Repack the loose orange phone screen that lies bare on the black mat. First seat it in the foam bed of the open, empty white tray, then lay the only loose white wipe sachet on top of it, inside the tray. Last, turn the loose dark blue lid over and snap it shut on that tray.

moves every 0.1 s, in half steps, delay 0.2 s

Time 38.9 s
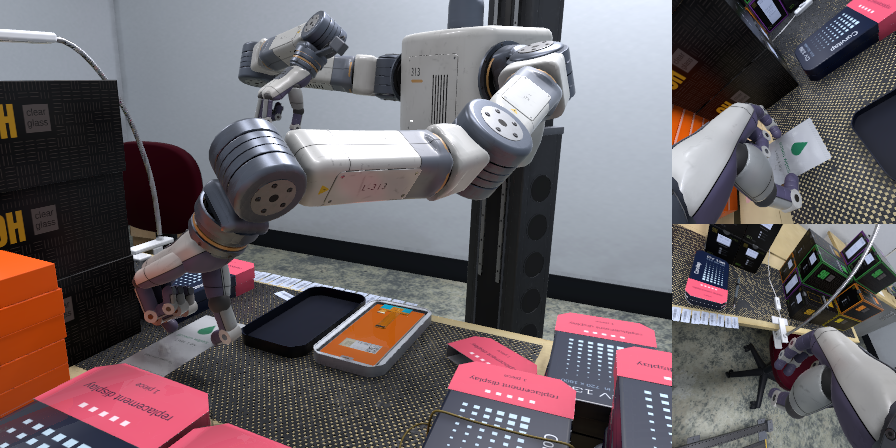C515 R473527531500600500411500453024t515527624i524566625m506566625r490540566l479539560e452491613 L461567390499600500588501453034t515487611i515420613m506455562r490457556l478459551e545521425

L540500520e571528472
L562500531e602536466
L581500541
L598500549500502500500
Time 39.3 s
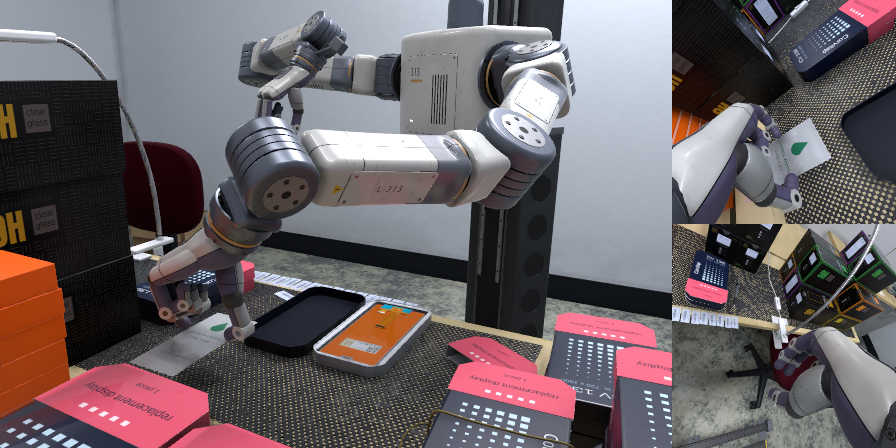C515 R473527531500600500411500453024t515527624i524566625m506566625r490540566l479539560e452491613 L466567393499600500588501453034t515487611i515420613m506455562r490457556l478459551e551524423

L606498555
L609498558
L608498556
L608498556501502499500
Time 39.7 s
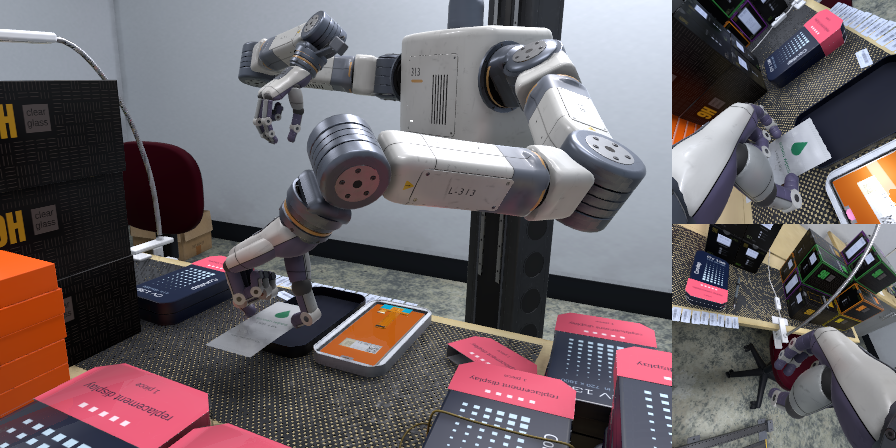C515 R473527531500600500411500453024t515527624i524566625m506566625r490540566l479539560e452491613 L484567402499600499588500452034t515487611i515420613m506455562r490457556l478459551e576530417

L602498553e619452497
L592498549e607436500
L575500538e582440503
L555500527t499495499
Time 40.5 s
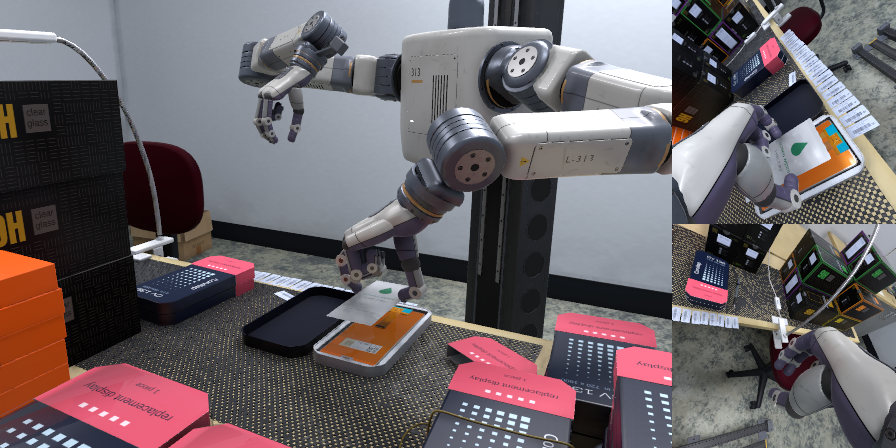C515 R473527531500600500411500454024t515527624i524566625m506566625r490540566l479539560e452492613 L514567418500600500588500452034t515487611i515420613m506455562r490457556l478459551e614515417

hold
R504506487500498500500 L500516500
R511512472500494500500 L500530500
R518524448500490500500 L501540499
R525532426500486500500 L500536497
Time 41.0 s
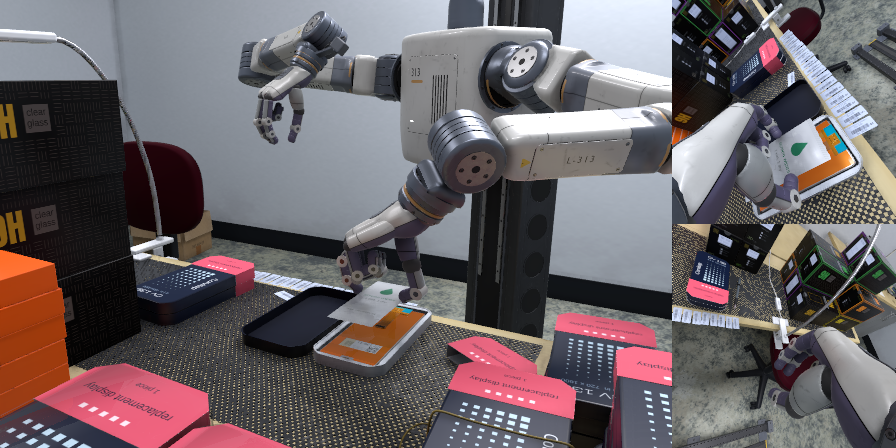C515 R473528530500600500412500453024t515527624i524566625m506566625r490540566l479539560e451492612 L514568418500600500587500452034t515487611i515420613m506455562r490457556l478459551e614515417

R529540408500482500500 L500530497
R534544398500480500500e497518398 L500526500t500496500i501504499
R536548392500480500500e503518395 L500516500t500499500i500501500
R536546392499480501500 Lt500501502i500499502
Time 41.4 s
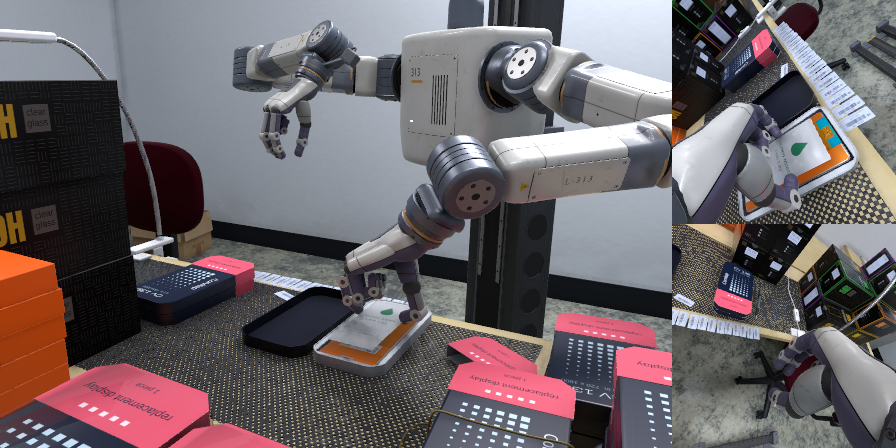C515 R478534515500600500417500444024t515527624i524566625m506566625r490540566l479539560e450494599 L514575418500600500587500452034t515487611i515420613m506455562r490457556l478459551e614517417

R538546391497480500500 L500498500i500498503
R538548394497480500500 L500496500i500499502m500500501
R536548392499480499500 L500494500t500503504i499497504m500501505r500501502l500501504
R536548392500478500500e528524415 L500490500t500504504i499496504m500501506r500502506l500501503
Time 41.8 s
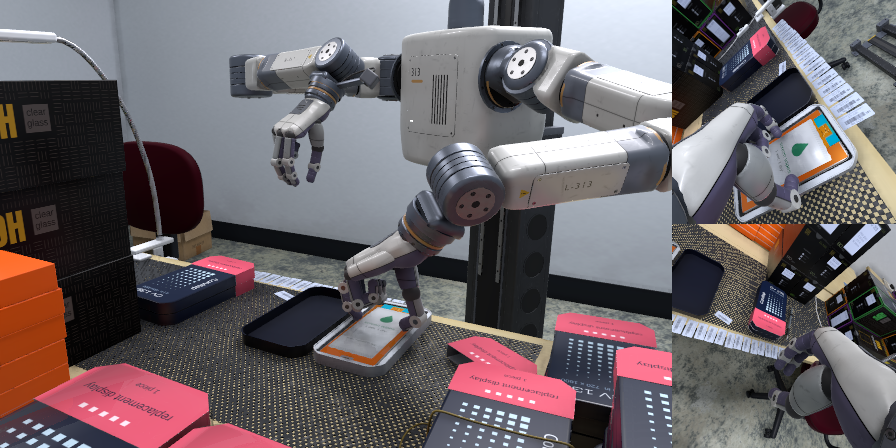C515 R485543495500600500425500434024t515527624i524566625m506566625r490540566l479539560e451498579 L514576418500600500587500452036t514488612i515419615m506455562r490457556l478459551e613518417

R536548392499480501500e534520415 L500484500t501504505i500496503m500500506r500502504l501502506
R535546394499480501500e537522421 L500476500i500496502m500500506l501501504
R536548392497480500500e544528419 L500470500i500498501m500501505r500500502l501501504
R535544394499480499500e545524426 L500462500m500501504r500500502l500500502
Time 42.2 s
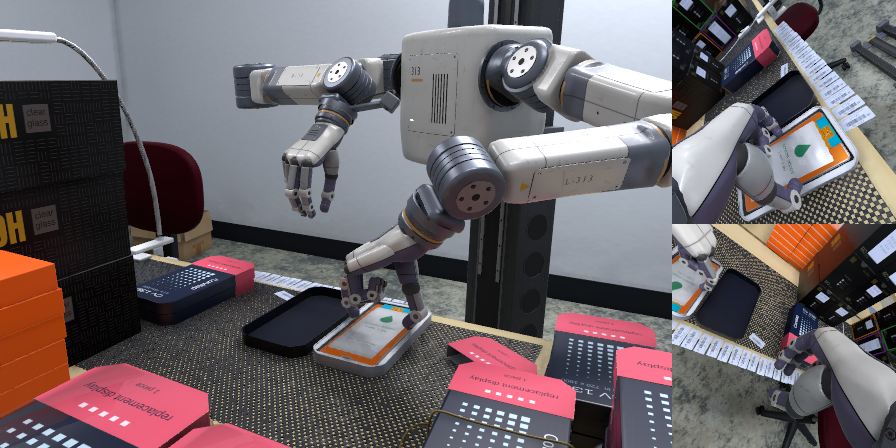C515 R492552474500600501435500424024t515527624i524566625m506566625r490540566l479539560e457503562 L514574418500600500587500452042t515492617i515415619m506456569r490459560l479461556e614517417

R534542401497480500500 L500448500l500500502
R528538412499484501500 L500434500r500500502
R521530433499488501500 L500436500r500500502
R514520455499492499500e528522469 L499452501r500500502
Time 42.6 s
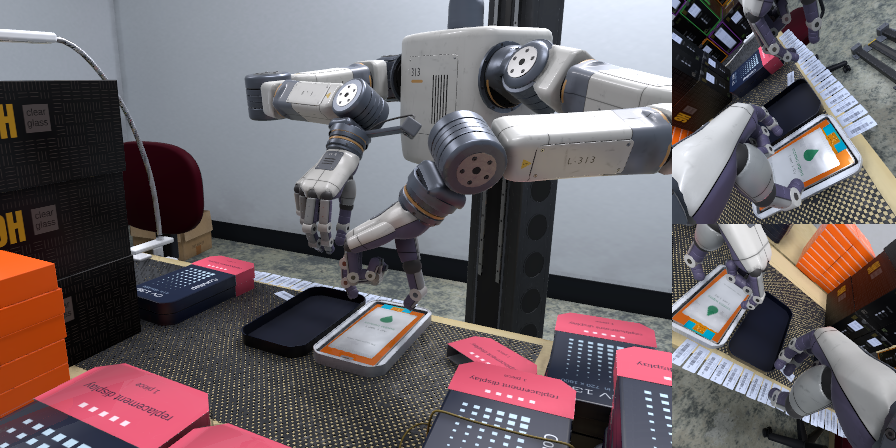C515 R499561455500600501445500416024t515527624i524566625m506566625r490540566l479539560e465508547 L514566418500600500588500452042t516492618i515413620m506457574r490459563l478461559e614515417

R506510477e513522490 L500476500r500500502
R503504492499498499500e504514499
Lr500501501
hold
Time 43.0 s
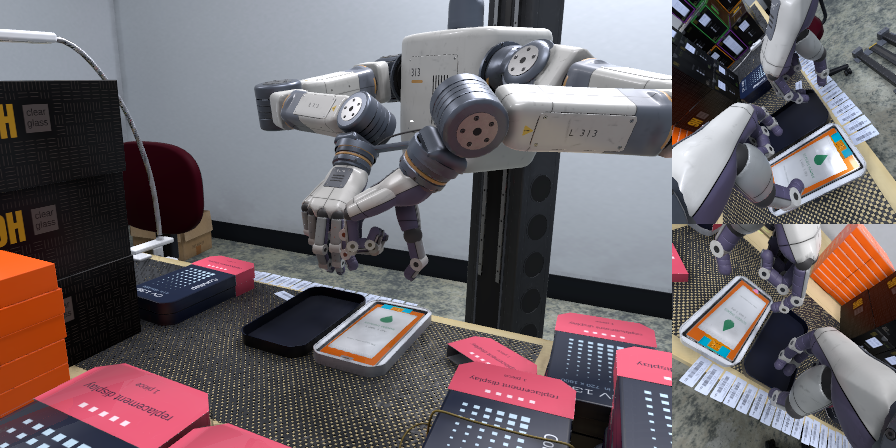C515 R502564446500600501449501414024t515527624i524566625m506566625r490540566l479539560e471512540 L514558418500600500587500452042t516492618i515413620m506457574r490459565l478461560e614513416

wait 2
Lt500505501i501494499m500499505r500500501
Lt500520502i502479497m498487524r499501512l501501506
Lt500535495i504467492m497454540r497477541l499494528
Lt500536487i505466488m498423529r495435546l494461544
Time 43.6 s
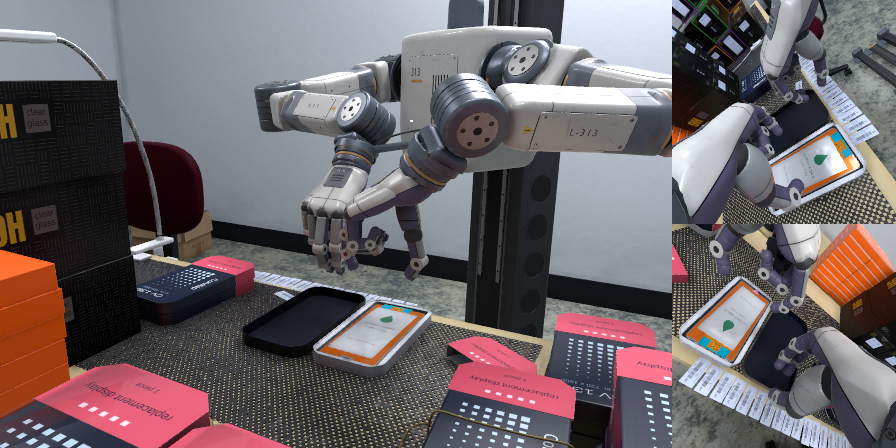C515 R502564447500600500450500414024t515527624i524566625m506566625r490540566l479539560e471513540 L514558418500600500587500452044t515493619i515412620m506457575r490460566l479461560e614512416

Lt500524487i504477490m500427508r498411522l490421523
Lm501455493l490425498
Li501497498
Lt500502497r501491495l500485486
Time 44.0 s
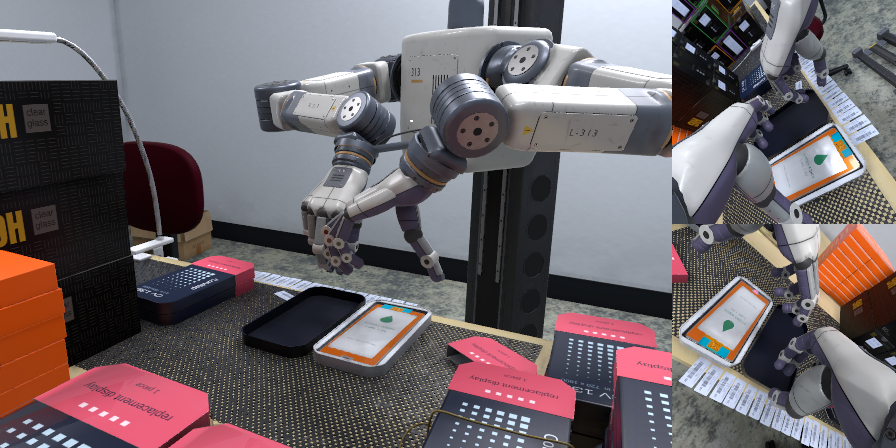C515 R502564447500600500450500414024t515527624i524566625m506566625r490540566l479539560e471513540 L514558418500600500587500452096t514532611i520372608m504378612r486387613l470404604e614512416

R500502500 Lt500497503i500507506m500506505r500505505l504505504
R500514500 Lt500488509i500512510m500512510r500511509l504507507
R500530500e504532504 Li500512510m500512510r500512510
R500542500e509550506 Lt500490507i500513509m500512509r500512509l501507506
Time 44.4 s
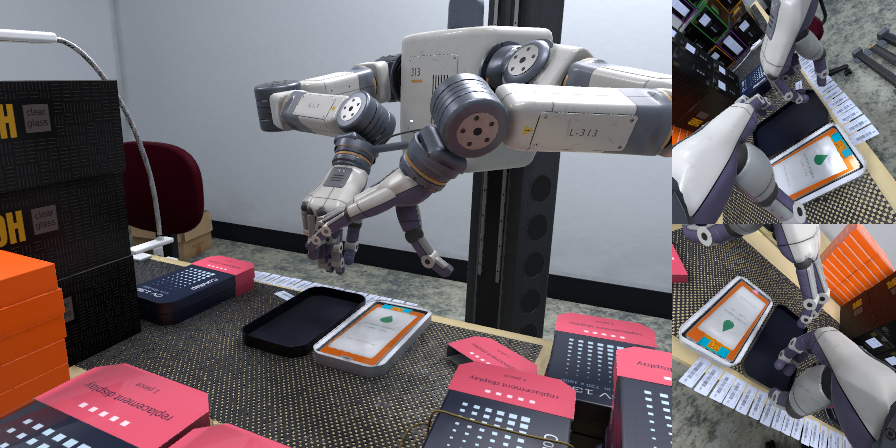C515 R502564447500600500450500414024t515527624i524566625m506566625r490540566l479539560e471513540 L514558418500600500587500452096t515535607i521372608m504371609r487371606l469379588e614512416

R499546499t500505500i500496500m500495500 Lt500494504i500506504m500506504r500505504l500504504
R499544499 Li500506503m500506503r500505503l500504503
R500538500t500505500i500496500m500495500 Lt500497502
R500522500t500504500i500496500m500495500 Lt500497502i500501501m500501501
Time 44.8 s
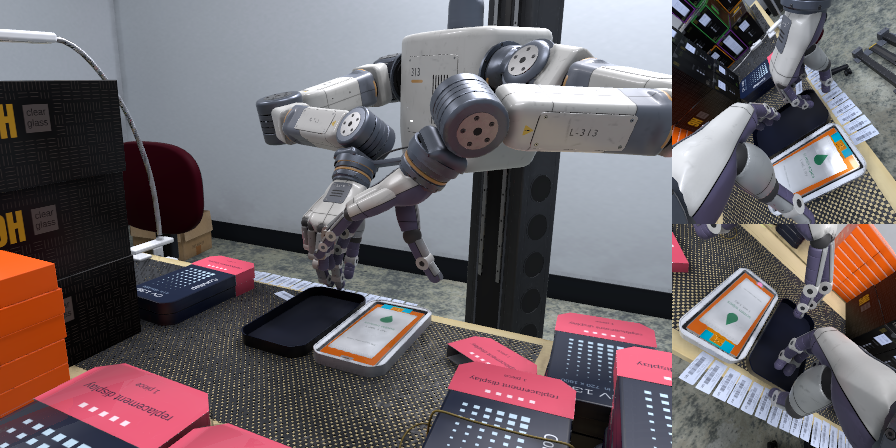C515 R502571447500600500449500414022t515528624i524566625m506565626r490540566l479539560e473520541 L514558418500600500587500452096t515522617i521387620m504386621r487386618l472389598e614512416

Rt500504500i500496500m500495500 Lt500501499i500503502m500502501
R500502500t500504500i500496500m500495500 Lt500504497i501500500m500501500
Rt500504500i500495500m500495500 Lt500498500i500501500
Rt500504500i500496500m500495500 Lt500497502i500499499m500499500
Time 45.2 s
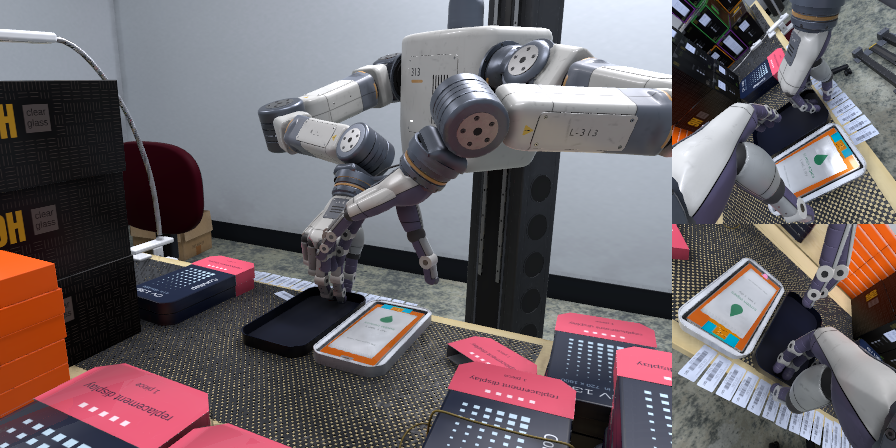C515 R502576446500600500450500414010t515534624i524560625m506558626r490540566l479539560e473523541 L514558418500600500587500452096t515519620i521389622m504388623r487388619l472391599e614512416

Rt500504500i500495500m500495500 Lt502497503m500499500
Rt500504500i500495500 Lt500499501
Rt500501499i500498500m500499499
Rt500508497i499498498m500496497r500500499l500500499
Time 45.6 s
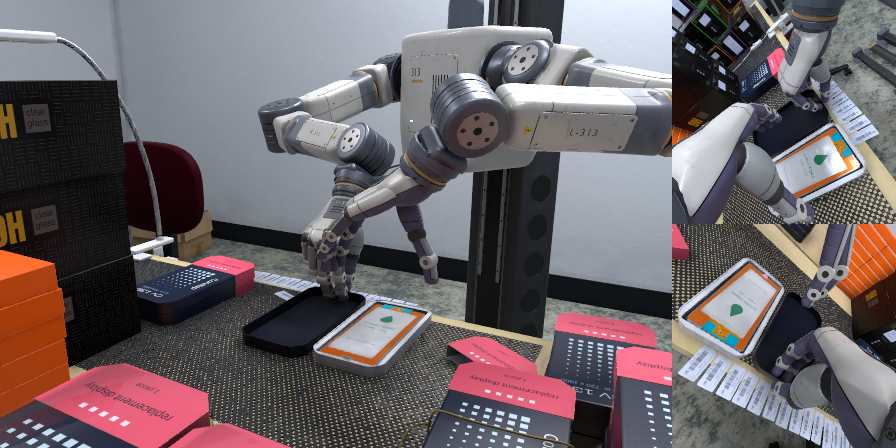C515 R502576446500600500450500414001t515538625i524555625m506553626r490540566l479539560e473523541 L514558418500600500587500452096t516518620i521390621m504388623r487388619l472391599e614512416

R500502500500500500500t501515494i498495497m500492496r500500497l501500497
Rt502520492i498492496m499490495 Le496514501
R500500500r500500497l501501497 Le499526504
Rt502518493i499493497r500500497l501500497 L499500501e494538506
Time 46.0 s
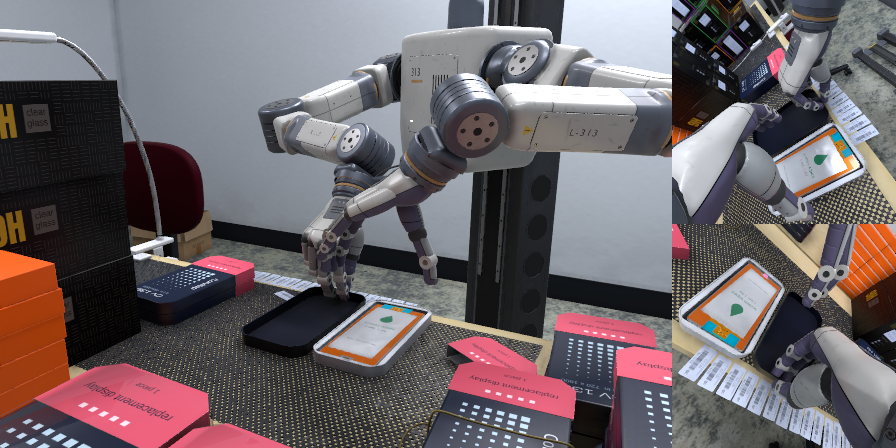C515 R502576446500600500450500414000t515540624i523553625m507552625r490540565l479539559e473523541 L514558418500600500587500452096t515517620i521389621m504388623r487388619l472391599e614512416

Rr500500497l500500498 Le493542507
Rr500500497l500500498 Le489548509
Le489554511
Rr500501497l500501498 Le483560514
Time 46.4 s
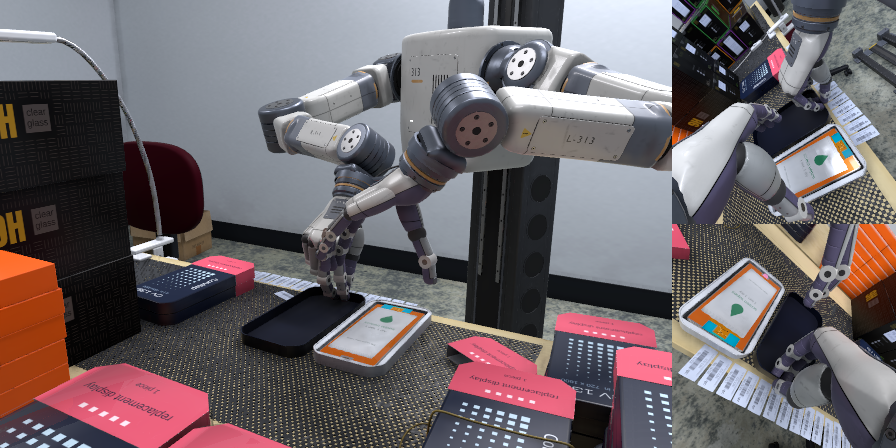C515 R502576446500600500450500414000t515540624i524552624m506552625r490540561l479539555e473523541 L514558418500600500587500452096t515518620i521389621m504388623r487388619l472391599e613519417

L501500499e480564517
R500494500 L503494497504500507500e494546517
R500488500r499501498l500501499 L503488497510498516500
R500482500 L503476494518494527500
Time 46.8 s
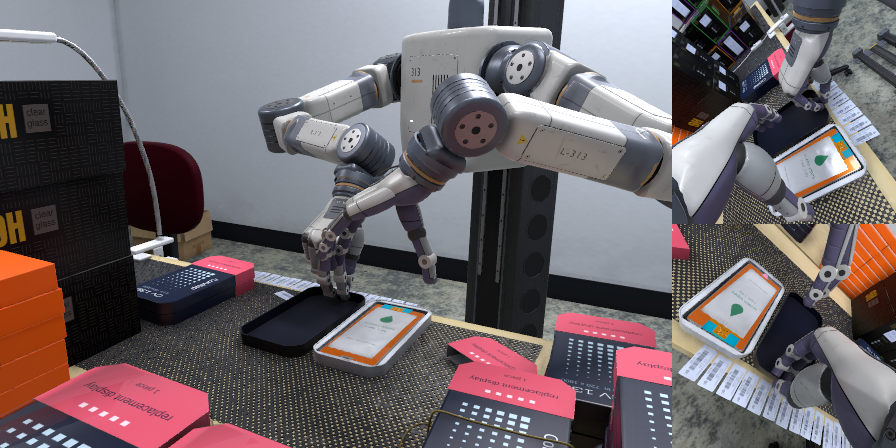C515 R502576446500600500450500414000t515540624i524552624m506552625r490541558l479540553e473523541 L514558418500600500587500451096t515518620i521389621m504388623r487388619l472391599e611529420

R500480500 L504468493526492537500
R499474504r500501499l500501499 L504462490530490544500
R497466508 L506462491531490548500
R493450513497500494500 L506460491531490548500
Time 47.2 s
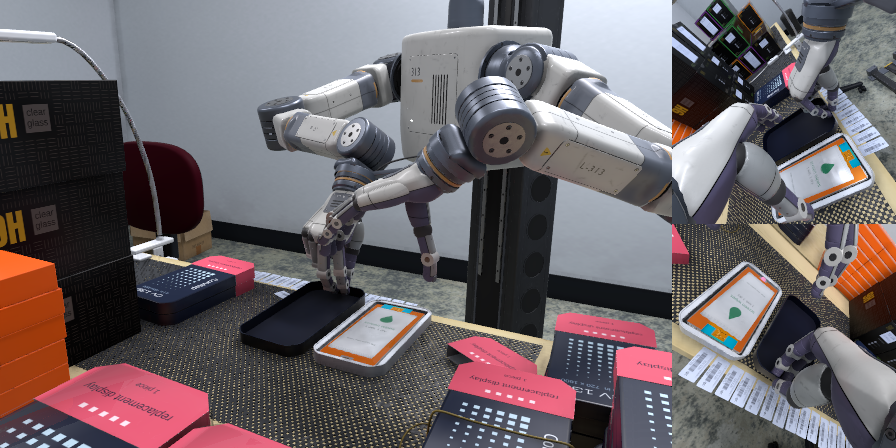C515 R502573446500600500450500414000t515540624i524552624m506552625r490542557l478541552e473521541 L514553418480597513587524456096t515518620i521389621m504388623r487388619l472391599e616538426

R490436516494502486500e472476526 L506462491531490548500
R483432514487504470500e461468540 L504462490533490547500
R479436510481506453500e455482557 L506464491533488547500
R475440506477508443500e459506564 L504464493533488547500
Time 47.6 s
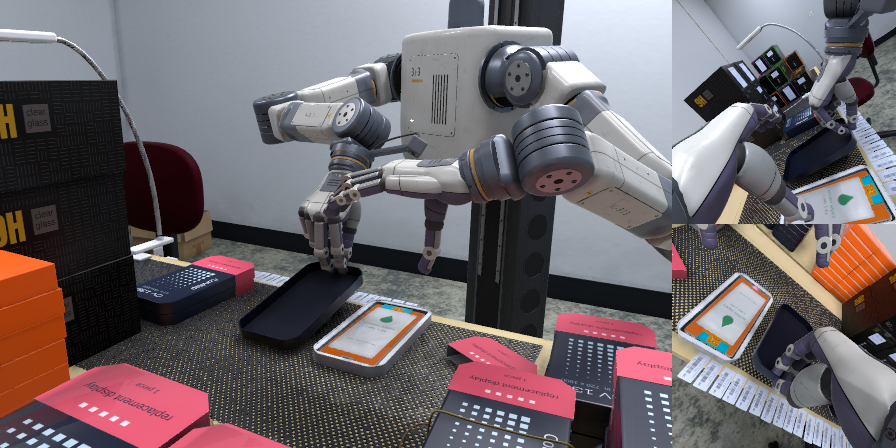C515 R501565449504600498449500414000t515541624i524553625m506552625r490542556l478542551e470518544 L514545417453584527578554469096t515518620i521389621m504388623r487388619l472391599e617549434

R476442504476508442500 L503466494531490548500
R476442504477508443500 L501466493533490549500
R477444506477508443500 L501466493533490549500
R476444504476508442500 L499468496533490549500
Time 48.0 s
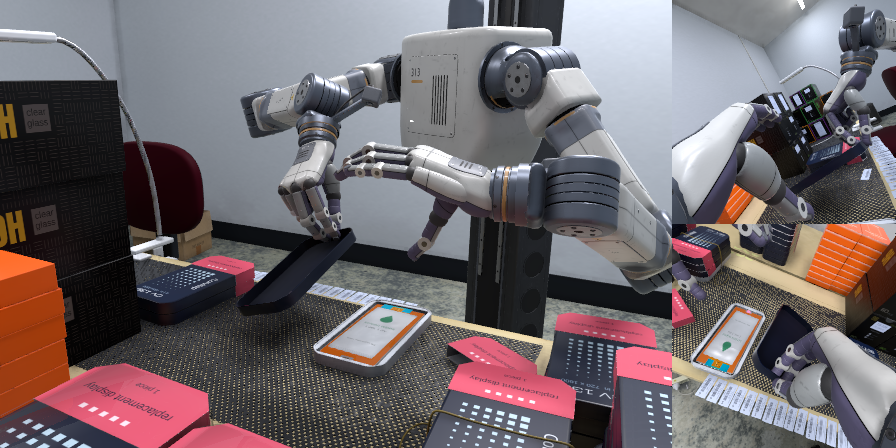C515 R498552449535592484446506416000t515541624i524553625m506552625r490542556l478542551e462518555 L514537415428558538558581488096t515518620i521389621m504388623r487388619l472391599e613562445

R477446506474508443500 L496470499531490548500
R477448506476508445500 L493476501531490545500
R479448504476508445500 L487480504528490542500
R480448503477508443500 L476482513518494530500
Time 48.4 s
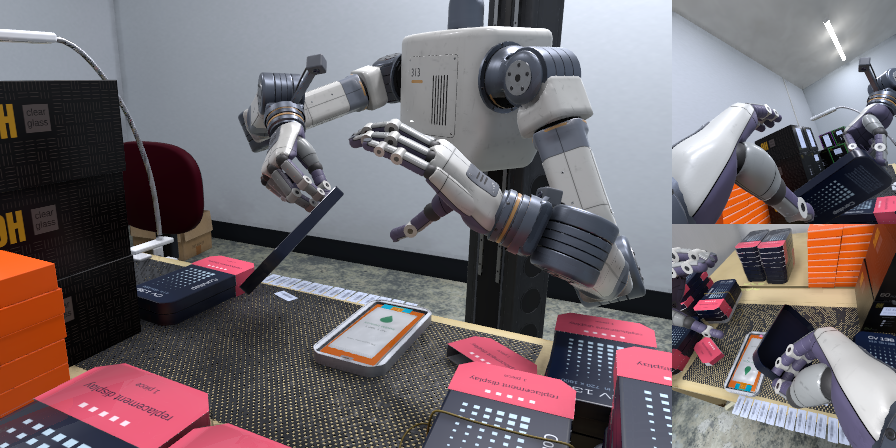C515 R494539450568566467446514417000t515541624i524553625m505552625r490542556l478542551e460529566 L513529414410518541525596513096t515518620i521389621m504388623r487388619l472391599e599576460

R480448503476508442500 L463482520509498514500
R482450504474508443500 L453486527e477504509
R483452503477508446500 L451494527e482502507
R487460501481508456500 L455498526e480502509
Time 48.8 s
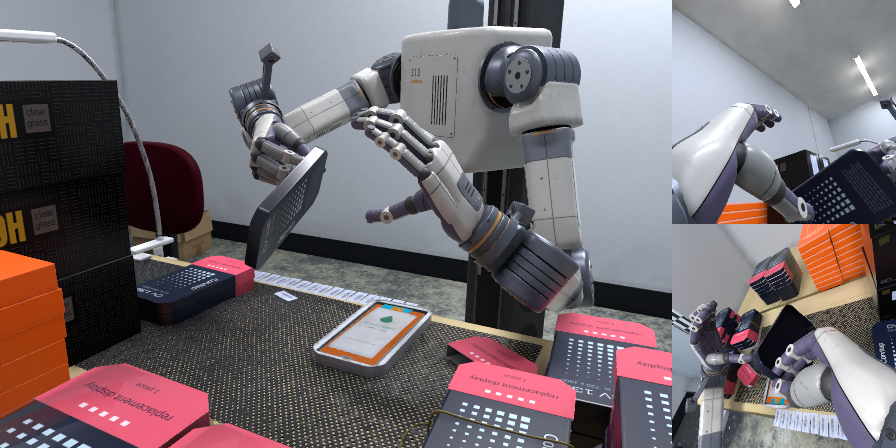C515 R492529450583536457448521417000t515541624i524553625m505552625r490542556l478542551e462536570 L509525416408498538508597524096t515518620i521389621m504388623r487388619l472391599e591580467

R492470500486506466500 L463500520e482502510
R496484501491502480500 L477500514e490502507
Le497502503
hold
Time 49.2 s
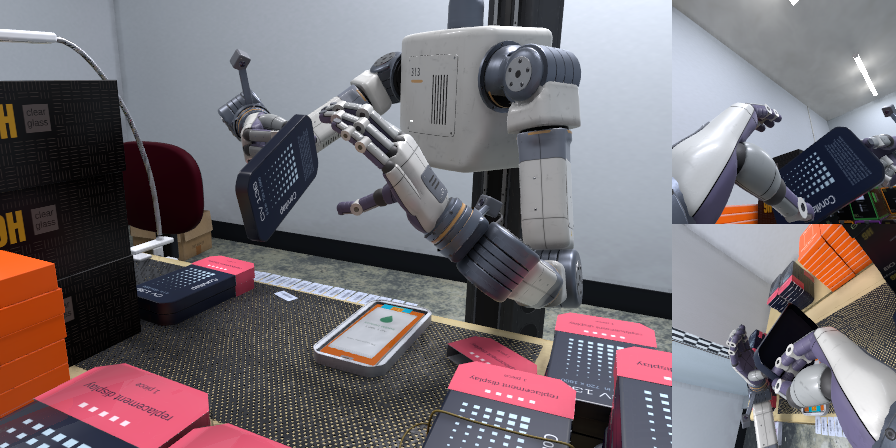C515 R489520450586504450451526417000t516541624i524553625m505551625r490542556l478542551e466544572 L500524421408498539508597524096t515518620i521389621m504388623r487388619l472391599e587580468

hold
hold
L492504506504498499500
L480506511507498499500
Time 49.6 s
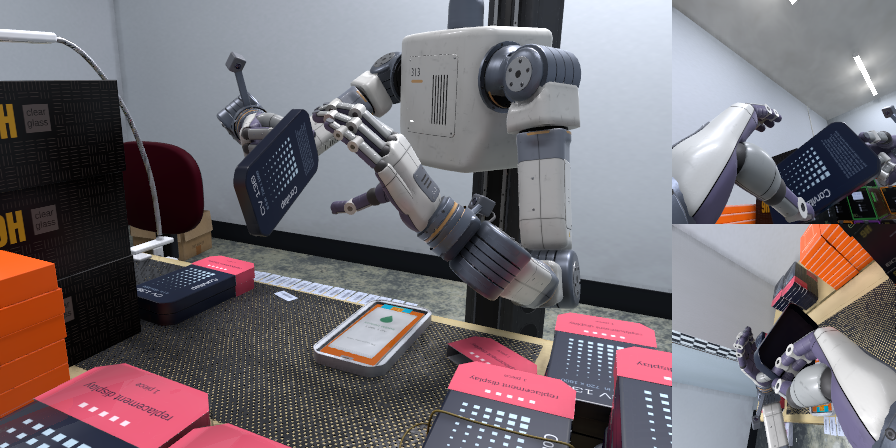C515 R489519450587500450452526416000t516541624i524553625m505551625r490542556l478542551e467546571 L499524422408498539508597524096t515518620i521389621m504388623r487388619l472391599e587580468

L463510520511498494500
L453512524513498493500
L455512526513498493500
L462508521510498496500
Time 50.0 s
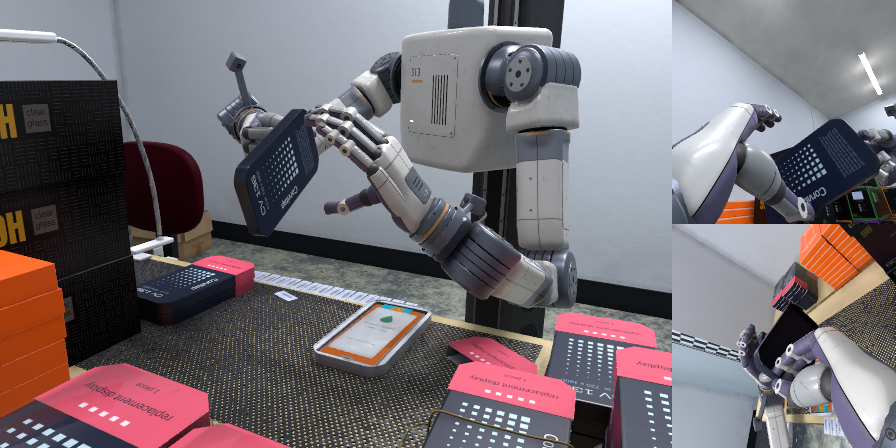C515 R489519450587500450452526416000t516541624i524553625m505551625r490542556l478542551e467545571 L496525424407498537509595528096t515518620i521389621m504388623r487388619l472391599e586581470

L468504516e494500503
L470502513e497498494
L473502510e500496489
L476502510e499498490
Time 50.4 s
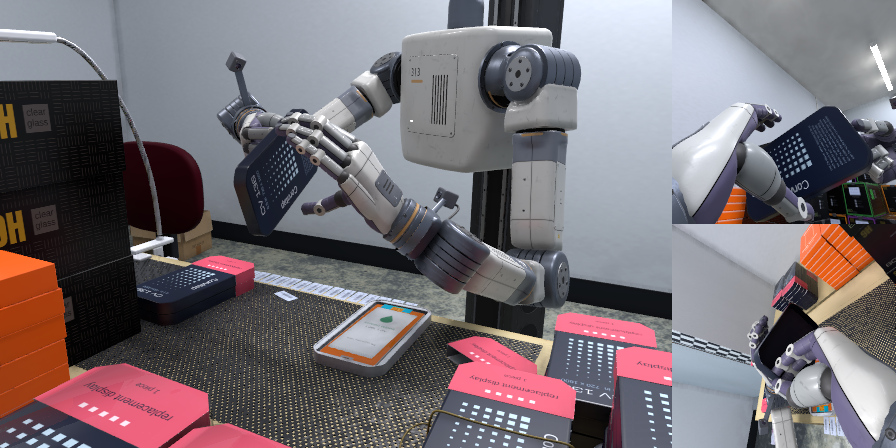C515 R489519450587500450452526416000t516541624i524553625m505551625r490542556l478542551e467545571 L488526428407498536512593535096t515518620i521389621m504388623r487388619l472391599e584582473

hold
L494500503
hold
Lt500496503i500504503m500506503r500507502l500506504
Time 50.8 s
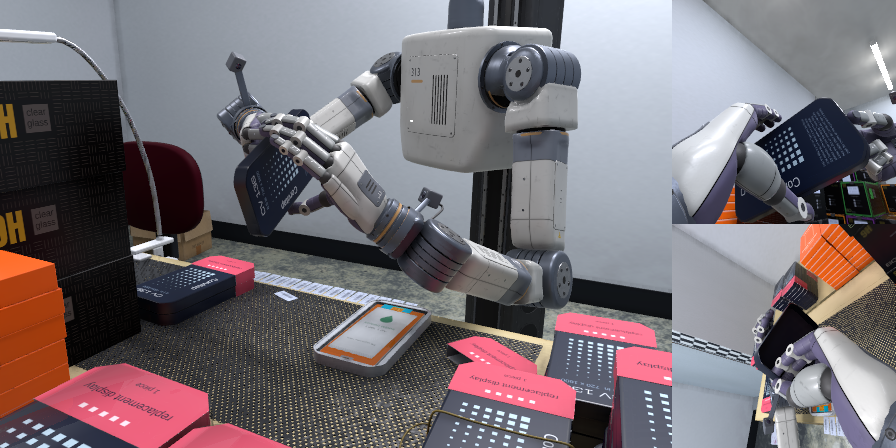C515 R489519450587500450452526416000t516541624i524553625m505551625r490542556l478542551e467546571 L483527430407499536512593535096t515518620i521389621m504388623r487388619l472391599e583581471

Lt500488504i500510504m500512502r500513502l500510506
Lt500487504i500513504m500512502r500512502l500509506
Lt500488502i500513502m500511501r500507501l500506503
Rt500517493m500491495r500501500 Lt500504499i500497499l501503502
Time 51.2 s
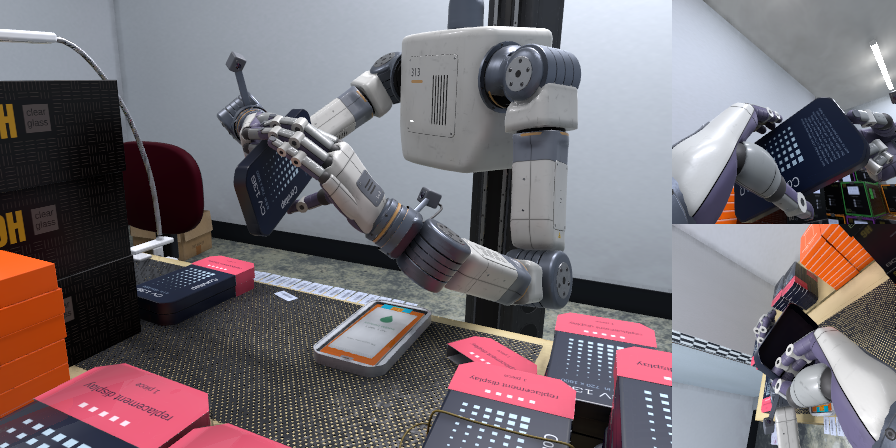C515 R489519450587500450452526416000t516541624i524553625m505551625r490542556l478542551e467546571 L483527430407499536512593535096t515514622i521392623m504394625r488395621l472396602e583581471

Lt500501499i500499499m500501500
Lt499494501i500501501m500501500
Lt499485503i500507502m500502500r500502500
Lt499485503i500507502m500503500
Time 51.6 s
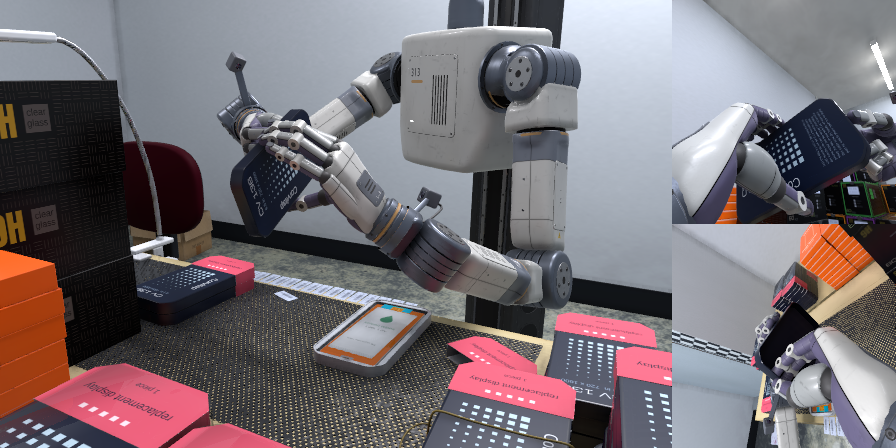C515 R489519450587500450452526416000t515541624i524553625m506551625r490543556l478542551e467546571 L483527430407498536512593535096t516514622i521397625m504401625r487401622l472402606e583581471

Li500507502m500505500r500503501l500501501
Lt500482504i500512501m500511500r500504501l500506503
hold
Lr500503500
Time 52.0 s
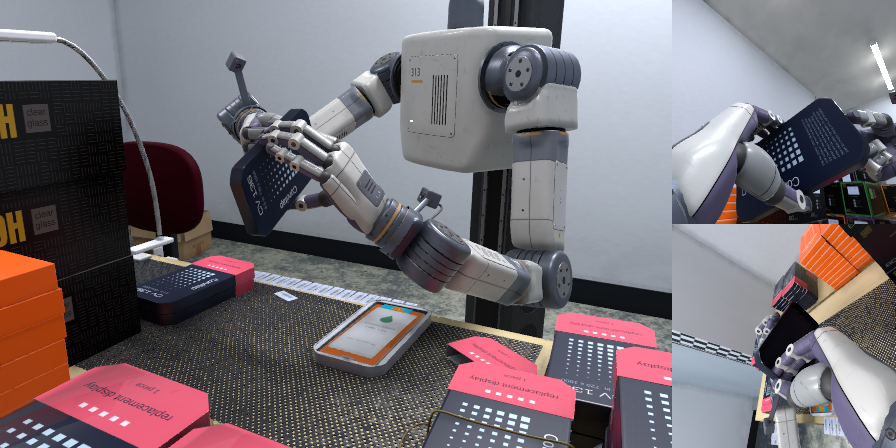C515 R489519450587500450452526416000t516541624i524553625m507551625r490543556l478542551e467546571 L483527430407498536512593535095t515510623i521399626m504401625r487400622l473403606e583581471

Li500509501
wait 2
Rt500509497i499496499m499495498
Rt500501500i500499500m500499500
Rt500498500i500502500m500502500
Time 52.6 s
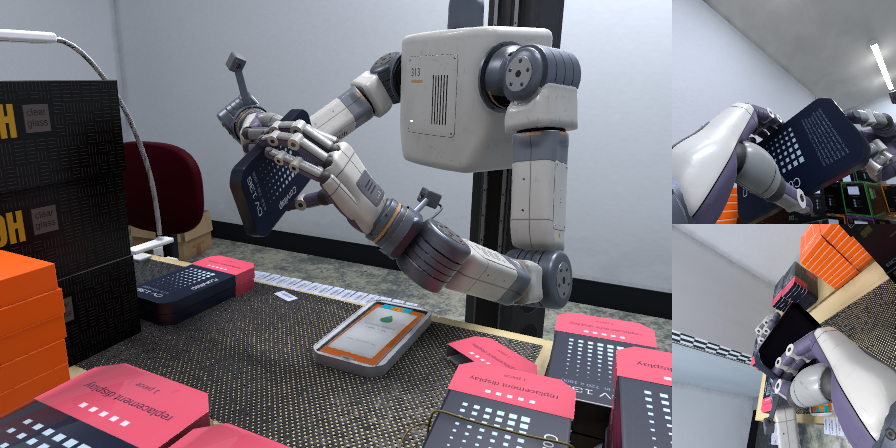C515 R489519450587500450452526416000t516541624i524553625m507551625r490543556l478542551e467546571 L483527430407498536512593535095t515512623i521402625m504402625r487401621l472408608e583581471

Rt500496500i500504500m500504500
Rt499490499i501512500m500514499r500499502l500499501
Rt499489500i500510500r500500504l500500503
Rt500493500m500509500r500499504l500499504
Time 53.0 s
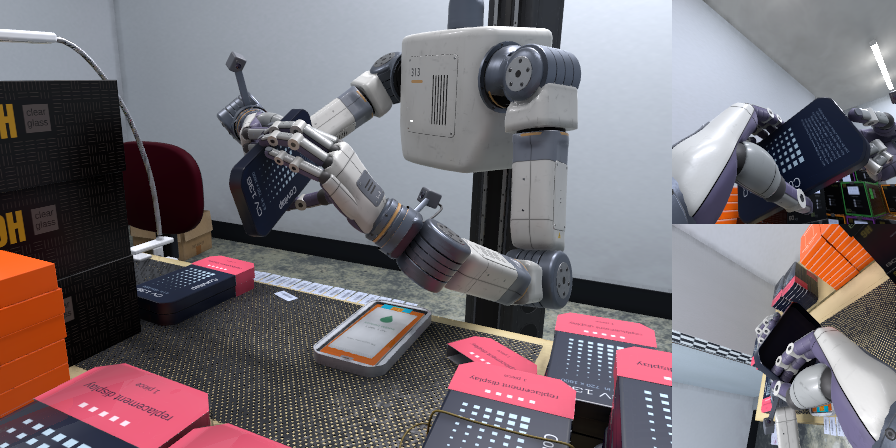C515 R489519450587500450452526416003t516537624i524557625m507555625r490543556l478542551e467546571 L483527430407499536512593535095t516512623i521402625m504402625r487401621l472408608e583581471

Rr500497504l501497504
Rr500498504l501498505
Rr500499505
Rm500499500
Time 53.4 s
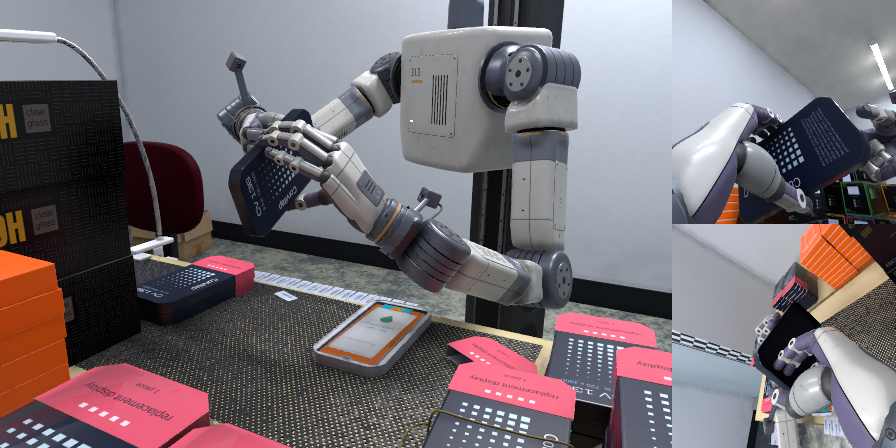C515 R489519450587500450452526416022t515528624i524565625m507566625r490540561l478539556e467546571 L483527430407499536512593535095t516512623i521402625m504402625r487401621l472408608e583581471

Rl500500502
R494500503r500500501
R484500510
R469500520 L507500499
R455500528 L518500493
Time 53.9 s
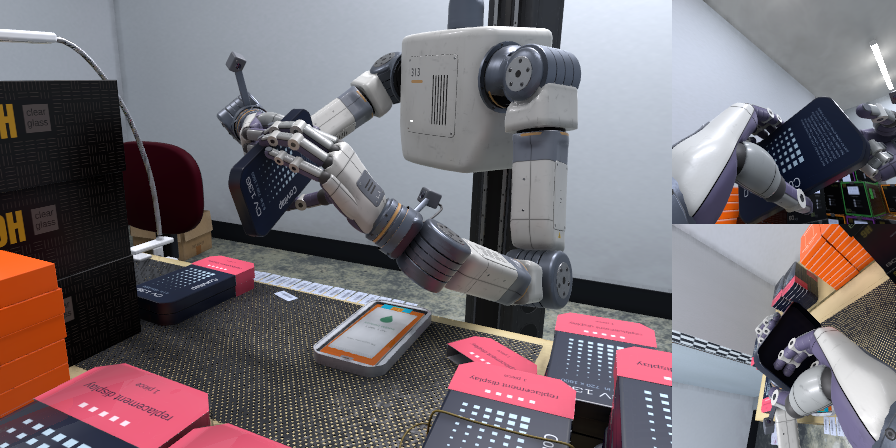C515 R489519450587500450452526416022t515528624i524565625m507565625r490540566l478539559e467546571 L483527430407499536512593535095t516512623i521402625m504402625r487401621l472408608e583581471

R446500540e487496535 L530506487494502494500
R445496552 L531514486487506484500
R442494567 L530524487477508472500
R441492579 L524532490472512463500
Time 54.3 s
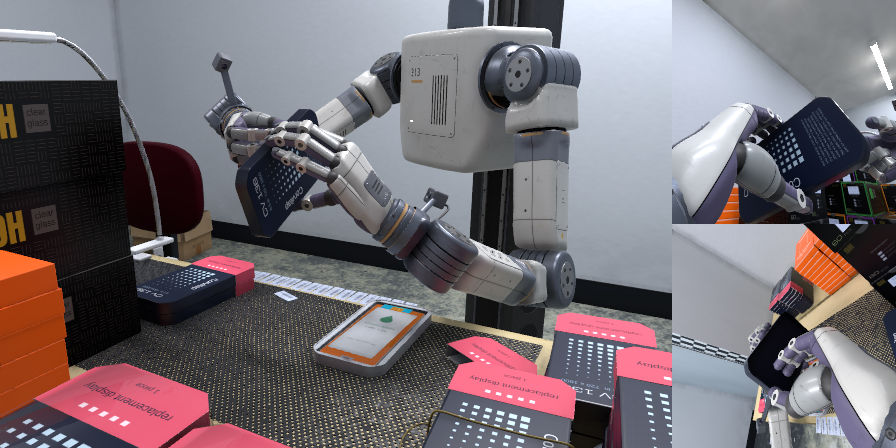C515 R481519455587500450452526416022t515528624i524565625m507565625r490540566l478539560e466545576 L486527429407500537513593534095t516512623i521402625m504402625r487401621l472408608e586581471

R441492585 L520538491467514456500
R445492581 L517540491465514453500
R458492565 L517540491465514453500e561432411
R470494547 L516540493463514455500e552426416
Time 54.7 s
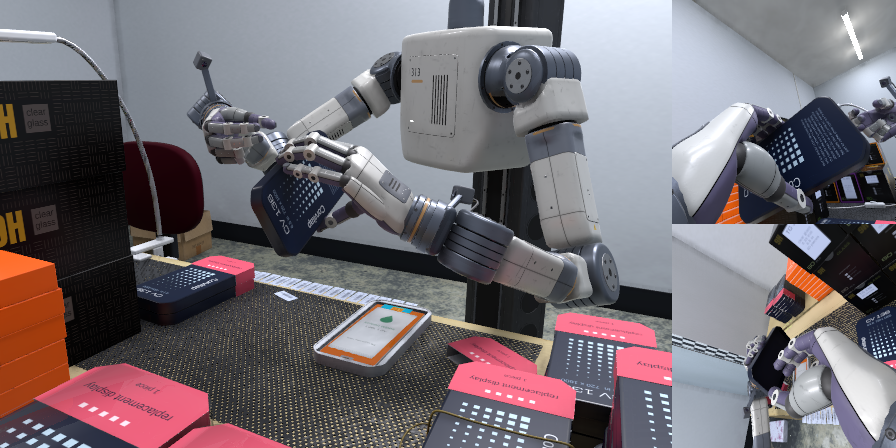C515 R470518469586500450451526417022t515528624i524565625m507565625r490540566l478539560e463545587 L491534427413526541535592516095t516512623i521402625m504402625r487401621l472408608e598575457

R482498527500500500500 L516542493465514453500
R490500513 L514542494463514455500
L514542494463514455500
L513540496465514456500
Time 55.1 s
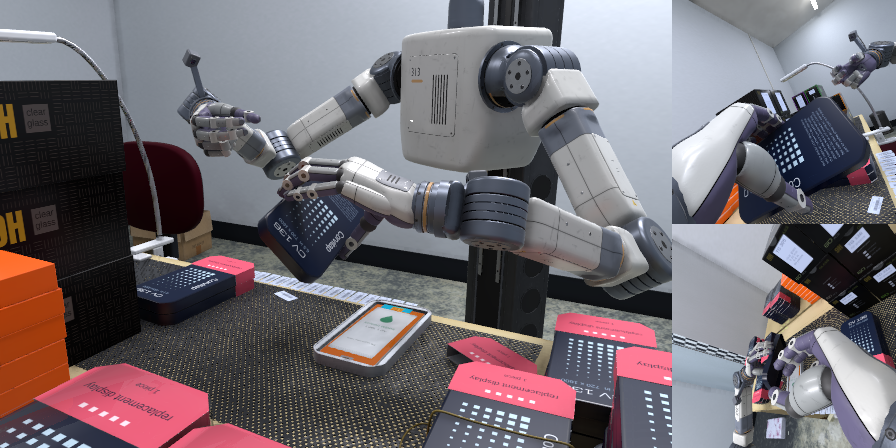C515 R463517479586500450451526417022t515528624i524565625m507565625r490540566l478539560e463545594 L495543425430561538562578491095t516512623i521402625m504402625r487401621l472408608e608561441

L513540496465514453500
L511542497465514453500
L513544496463512455500
L511544497465512456500
